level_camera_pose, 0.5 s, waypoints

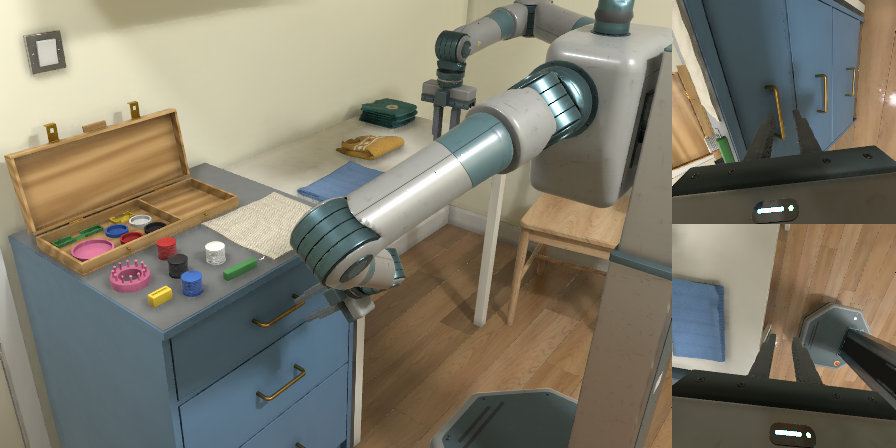R 286 616 1624, 0 100 0, 81 0 -58, 30. L -54 824 1195, -58 67 46, 52 74 -42, 34. Base. Camera 1548, 0 46 89, 100 -1 0
R571654656500600500581500442030 L486706549442567546552574458034 B500500500

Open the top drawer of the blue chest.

L485707549436557551545582464034
